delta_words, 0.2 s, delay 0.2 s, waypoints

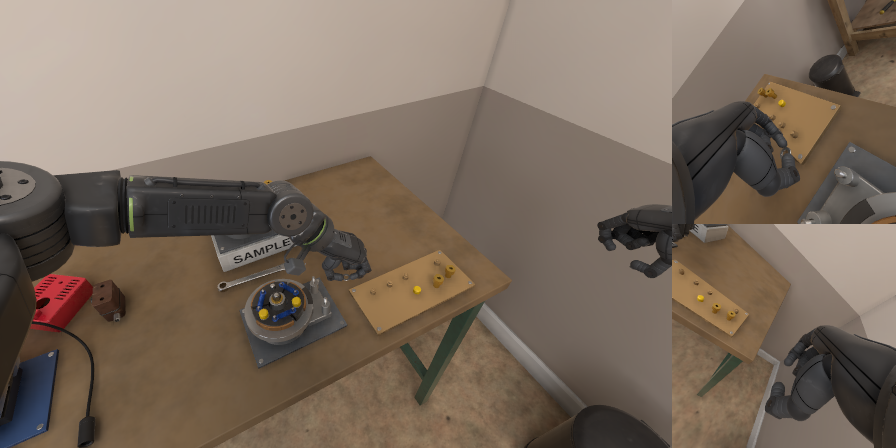R 415 349 298, 0 100 0, -34 0 94, 14, tips 14 21 90, 14 58 92, 6 37 62, -8 34 55, -18 33 50. L 20 475 358, -1 100 1, -99 -1 -14, 4, tips 14 -26 90, 15 -49 92, 6 -36 56, -8 -35 50, -18 -34 45. Base. Camera 541, 0 68 73, 100 0 0

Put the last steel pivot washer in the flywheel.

R up 1 near 1 tipaway 0 close 1t500500500i500499500m500500500l500500500 L left 80 up 30 near 10 tipnear 1 ccw 34 tipright 1 close 4t500496498i501504497m500500500r500500500l500500500 B500500500
